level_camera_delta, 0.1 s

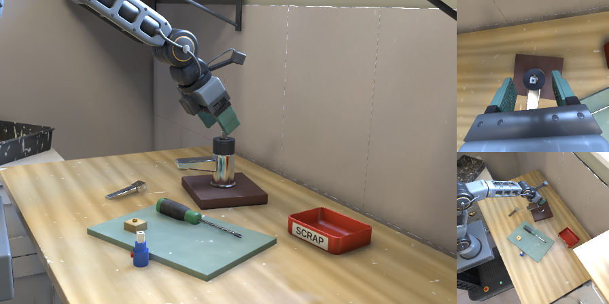R -10 232 1159, 48 82 31, 54 0 -84, 64. Camera 1244, 1 25 97, 100 -2 0

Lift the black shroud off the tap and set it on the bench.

R508520506
